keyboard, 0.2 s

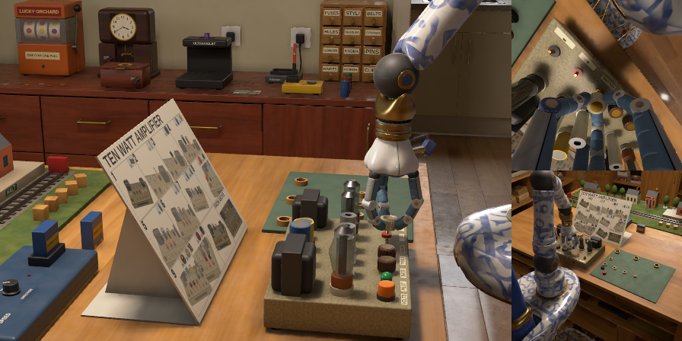R 228 488 1291, 0 100 1, 12 1 -99, 20, tips 0 -18 146, 16 10 146, -15 9 146. Base. Camera 594, 0 30 96, 100 0 0

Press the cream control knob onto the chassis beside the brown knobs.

> a2 f6 s3 x15 thumb 0 -3 2 index 3 1 2 middle -3 1 3
